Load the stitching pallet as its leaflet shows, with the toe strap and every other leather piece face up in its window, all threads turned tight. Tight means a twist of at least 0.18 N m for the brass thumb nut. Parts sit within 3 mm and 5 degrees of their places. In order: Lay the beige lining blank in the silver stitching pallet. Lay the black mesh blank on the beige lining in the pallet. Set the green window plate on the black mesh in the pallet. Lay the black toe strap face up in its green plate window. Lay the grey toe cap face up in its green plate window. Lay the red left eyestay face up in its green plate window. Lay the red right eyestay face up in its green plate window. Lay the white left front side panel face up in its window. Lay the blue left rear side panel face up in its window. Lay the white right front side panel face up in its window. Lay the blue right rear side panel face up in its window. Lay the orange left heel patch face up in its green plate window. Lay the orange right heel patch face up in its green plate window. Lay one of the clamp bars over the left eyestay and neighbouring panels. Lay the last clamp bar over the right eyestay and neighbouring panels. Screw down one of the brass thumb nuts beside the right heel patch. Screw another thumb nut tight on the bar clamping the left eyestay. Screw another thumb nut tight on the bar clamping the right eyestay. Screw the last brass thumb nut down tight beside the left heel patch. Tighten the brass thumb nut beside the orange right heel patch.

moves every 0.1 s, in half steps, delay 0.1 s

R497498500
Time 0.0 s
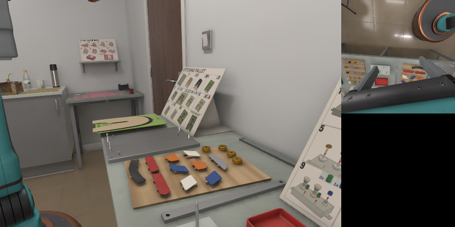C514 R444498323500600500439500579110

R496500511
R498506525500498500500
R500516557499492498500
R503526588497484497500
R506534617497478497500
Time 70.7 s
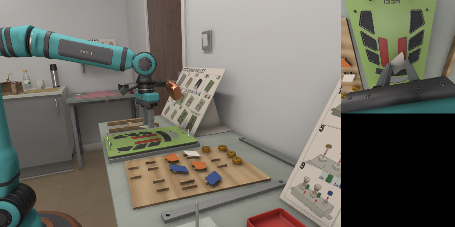C514 R475563455500600499450501587036

R476542556503530500500
R488530526502516499500
R495516509
hold
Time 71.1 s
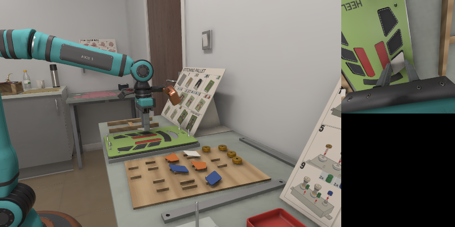C514 R471569464500600500466500594036

hold
hold
R497506500
R497512500
R497516500
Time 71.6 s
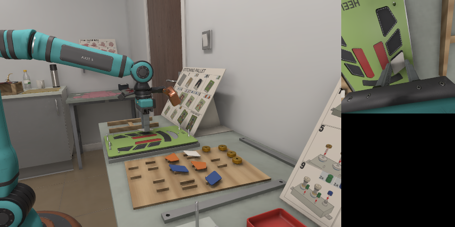C514 R471570464500600500466500594036

R499514498
R499510498
hold
hold
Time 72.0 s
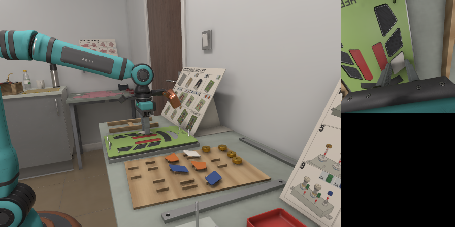C514 R471572464500600500466500594036

hold
hold
R497498500500500500510
hold
hold
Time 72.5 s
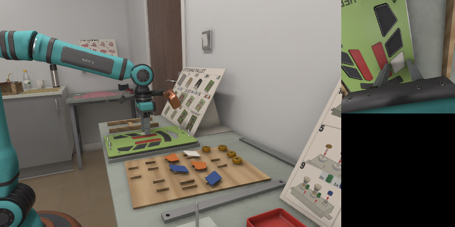C514 R471573464500600500466500594046

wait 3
R499482498500504500500
R502464493500510500500
R517444468500526500500
R535438438500540500500
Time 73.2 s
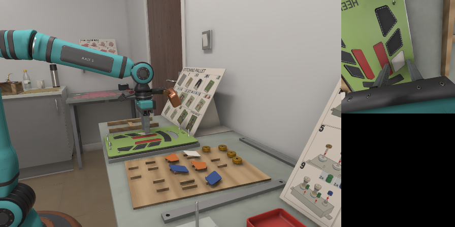C514 R471570463500600500469500595046

R552446408500552500500
R562462390500558500500
R567478380500560500500
R571490375497562500500
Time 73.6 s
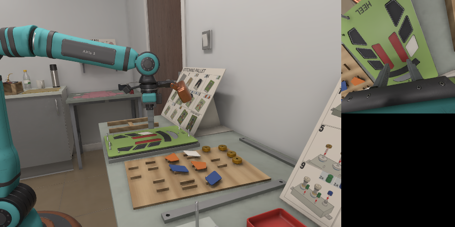C514 R480562449500600501497499600046

R571496372497562500500
R571498372497562500500
R571498372499560498500
R572498374499560498500
